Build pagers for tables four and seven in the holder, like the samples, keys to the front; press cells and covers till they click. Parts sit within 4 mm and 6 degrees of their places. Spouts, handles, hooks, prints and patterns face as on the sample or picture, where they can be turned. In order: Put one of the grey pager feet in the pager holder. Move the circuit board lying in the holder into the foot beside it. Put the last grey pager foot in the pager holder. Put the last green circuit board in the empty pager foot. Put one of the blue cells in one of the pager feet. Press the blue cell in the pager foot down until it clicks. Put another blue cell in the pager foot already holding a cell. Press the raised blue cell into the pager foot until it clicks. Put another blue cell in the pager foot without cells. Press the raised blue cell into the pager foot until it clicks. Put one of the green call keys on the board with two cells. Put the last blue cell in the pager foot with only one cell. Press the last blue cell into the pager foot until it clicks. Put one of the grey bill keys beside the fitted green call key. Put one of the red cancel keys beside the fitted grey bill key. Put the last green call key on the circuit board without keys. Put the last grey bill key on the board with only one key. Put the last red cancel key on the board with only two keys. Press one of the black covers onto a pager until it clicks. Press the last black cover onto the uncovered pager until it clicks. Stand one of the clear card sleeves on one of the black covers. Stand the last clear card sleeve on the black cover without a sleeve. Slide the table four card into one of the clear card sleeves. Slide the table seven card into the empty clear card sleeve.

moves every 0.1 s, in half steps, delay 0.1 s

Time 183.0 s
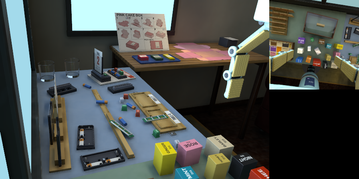C524 R564550342500600500462500593176e652396379

hold
B500496497
B500487488
B500474475
B500461464
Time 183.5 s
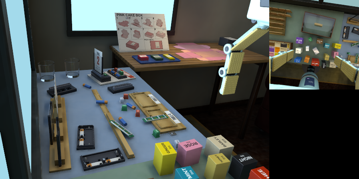C524 R561550348500600501465499594176e651396382

B501451456
B504445450
B506442447
B508443447
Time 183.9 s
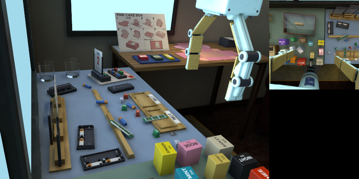C524 R546550389500600500478500598176e641396407

B510448451
B510456458
B509465466
B507476476
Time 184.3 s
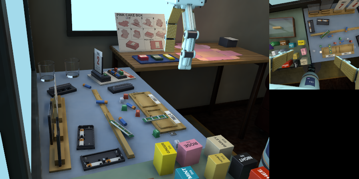C524 R534550431501600499492501600176e630396438

B503489489
hold
hold
hold
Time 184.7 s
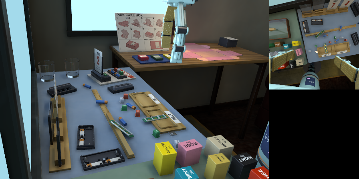C524 R533550440500600499495501600176e628396447

hold
hold
hold
R493500500500504500460
R481500499500512500460
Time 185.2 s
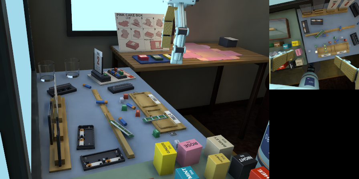C524 R533550440500600500495500600176e628396446

R454502497500526500460
R425504495500542500460
R398508492500558500460
R385518493500568500460
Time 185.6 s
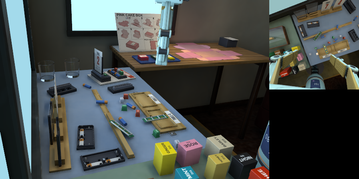C524 R523550439500600500515500599139e620399446

R378532493501572502460
R373546493500572504467
R375562492500572504500
R378574493500572504500
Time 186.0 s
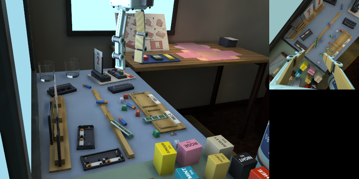C524 R497556437502600500564498577081e595410444

R382588492501568506500
R392594493500562507500
R415604494501550509500
R442610497500534507500
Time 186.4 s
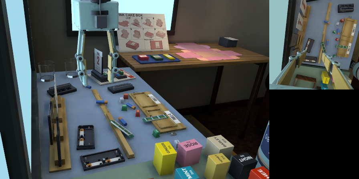C524 R471574436503600500594497535077e569429442

R471608498500516507500
R489606502500504507500
R500598500
R502588499
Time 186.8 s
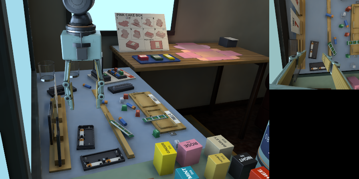C524 R463598435503600500598497519077e555443441

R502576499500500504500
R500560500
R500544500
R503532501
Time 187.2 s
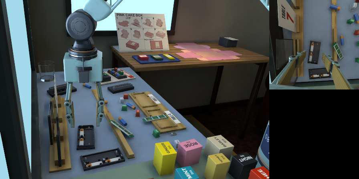C524 R463615435501600500598499519077e549450441

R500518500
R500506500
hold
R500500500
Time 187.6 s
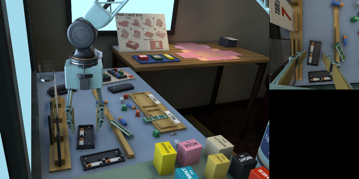C524 R463620435500600500598500519077e547453441

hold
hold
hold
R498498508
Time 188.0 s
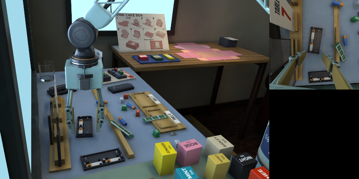C524 R463620435500600500598500519077e547453441

R494498522
R488496546
R481496567500502500500
R482500568
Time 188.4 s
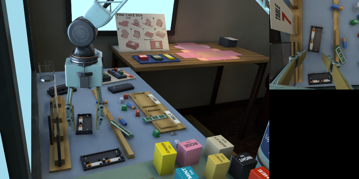C524 R462619440500600500598500519077e547453444

R487506554
R492508530
R497510511
R500510500
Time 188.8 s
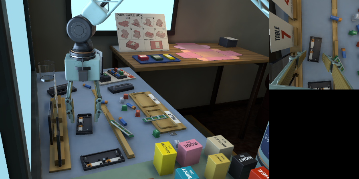C524 R458620452500600499598500518077e545455451

hold
R500502500
R500500500
hold
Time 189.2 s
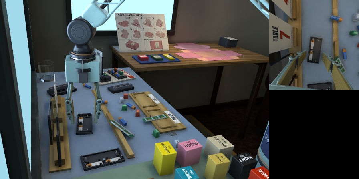C524 R458621452500600500598500518077e544456451

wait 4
R501500497
hold
hold
hold
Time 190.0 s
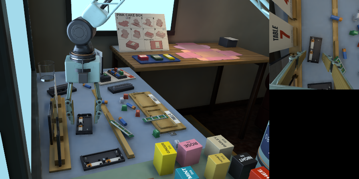C524 R459621452500600500598500518077e545456451

R499502510
R497502518
R496502521
R496504516
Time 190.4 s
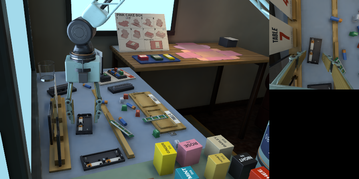C524 R458622454500600500598500518077e544456452

R497510511
R499516505
R498520501
R500524500
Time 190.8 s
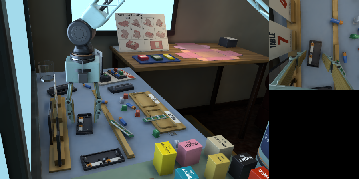C524 R458623456500600500598500518077e543458453

R500522500
R500516500
hold
hold
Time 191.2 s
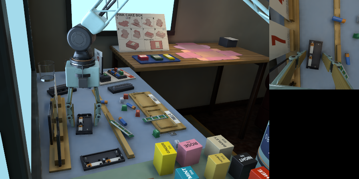C524 R457628456500600500598500518077e541460453

hold
R500504500500498500490
R500504500500498500490
R500504500500500500490
hold
